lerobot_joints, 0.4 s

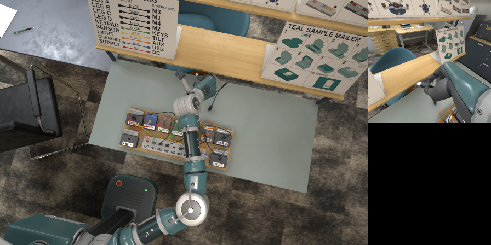R joints 105 51 -105 72 64 -55 95, 747 -358 1242, 43 28 -86, 58 -81 2, 0, tips 15 36 124, 16 57 125, 6 45 63, -10 43 56, -22 42 51. Torso joints 845. Base. Camera 415 -371 2155, 16 4 -99, 22 -98 -1
{"j1.pos": 105.3, "j2.pos": 51.4, "j3.pos": -105.4, "j4.pos": 72.2, "j5.pos": 64.2, "j6.pos": -55.5, "j7.pos": 95.5, "grip.pos": 0, "thumb_x.pos": 15.0, "thumb_y.pos": 36.1, "thumb_z.pos": 123.7, "index_x.pos": 16.0, "index_y.pos": 57.0, "index_z.pos": 124.8, "middle_x.pos": 6.5, "middle_y.pos": 45.3, "middle_z.pos": 62.5, "ring_x.pos": -9.8, "ring_y.pos": 43.4, "ring_z.pos": 55.5, "little_x.pos": -22.1, "little_y.pos": 41.8, "little_z.pos": 51.1, "t1.pos": 844.9, "forward.pos": 0.0, "left.pos": 0.0, "turn_left.pos": 0.0}

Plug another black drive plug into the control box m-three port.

{"j1.pos": 109.8, "j2.pos": 56.5, "j3.pos": -112.7, "j4.pos": 90.0, "j5.pos": 63.9, "j6.pos": -66.6, "j7.pos": 78.8, "grip.pos": 0, "thumb_x.pos": 17.9, "thumb_y.pos": 62.9, "thumb_z.pos": 111.9, "index_x.pos": 21.3, "index_y.pos": 30.9, "index_z.pos": 111.9, "middle_x.pos": 6.4, "middle_y.pos": 45.4, "middle_z.pos": 62.5, "ring_x.pos": -9.9, "ring_y.pos": 43.7, "ring_z.pos": 55.3, "little_x.pos": -21.5, "little_y.pos": 41.0, "little_z.pos": 51.3, "t1.pos": 844.5, "forward.pos": 0.0, "left.pos": -0.2, "turn_left.pos": 0.0}
